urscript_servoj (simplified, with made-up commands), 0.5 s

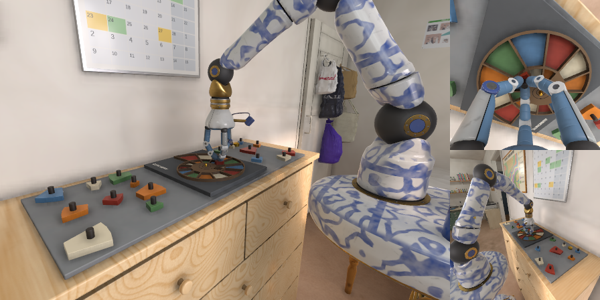R joints -30 27 -13 103 7 51 -77, 490 154 57, 1 0 -100, -2 100 0, 7, tips 0 -12 146, 9 5 146, -10 6 147. Torso joints 536. Base. Camera 26 662 266, 63 -73 -27, -75 -66 2
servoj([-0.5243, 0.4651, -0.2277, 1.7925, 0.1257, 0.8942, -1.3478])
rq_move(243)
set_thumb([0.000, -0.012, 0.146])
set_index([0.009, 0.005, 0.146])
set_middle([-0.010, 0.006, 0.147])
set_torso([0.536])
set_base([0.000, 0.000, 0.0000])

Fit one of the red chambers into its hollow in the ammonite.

servoj([-0.5228, 0.4753, -0.2249, 1.7964, 0.1278, 0.8798, -1.3486])
rq_move(255)
set_thumb([0.000, -0.007, 0.144])
set_index([0.003, 0.002, 0.143])
set_middle([-0.003, 0.001, 0.143])
set_base([0.000, 0.000, -0.0002])
